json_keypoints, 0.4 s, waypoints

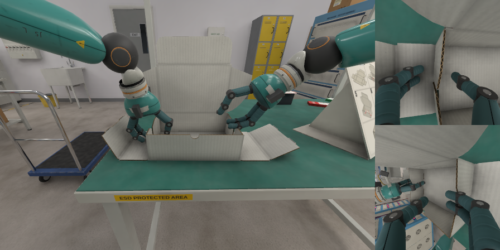R 555 -114 93, 12 75 -66, 8 -67 -74, 33, tips 0 -27 146, 12 23 146, -12 24 147. L 569 100 26, 27 -15 -95, -6 -99 14, 56, tips 0 36 145, 12 -34 146, -12 -42 144. Base. Head 0 26. Camera 196 0 240, 90 0 -43, 0 -100 0
{"right": {"points": [541.4, -203.6, 171.4, 553.3, -96.3, 112.5, 557.5, -131.8, 72.8], "thumb": [0.0, -26.8, 145.8], "index": [11.5, 23.2, 146.2], "middle": [-11.5, 24.3, 146.7]}, "left": {"points": [536.1, 117.8, 140.5, 566.3, 62.1, 31.7, 571.2, 137.7, 21.2], "thumb": [0.0, 35.7, 145.1], "index": [11.5, -34.2, 146.4], "middle": [-11.5, -41.6, 143.8]}, "base": [0.0, 0.0, 0.000], "head": [-0.001, 0.450]}

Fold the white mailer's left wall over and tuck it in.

{"right": {"points": [540.7, -205.9, 153.5, 550.4, -90.1, 104.4, 555.9, -141.0, 46.5], "thumb": [0.0, -26.4, 146.0], "index": [11.5, 40.6, 148.2], "middle": [-11.5, 55.2, 146.7]}, "left": {"points": [522.9, 132.7, 189.7, 552.7, 76.0, 81.1, 557.6, 152.6, 70.1], "thumb": [0.0, 34.9, 144.9], "index": [11.5, -34.4, 146.3], "middle": [-11.5, -40.4, 146.8]}, "base": [0.1, -0.1, 0.000]}
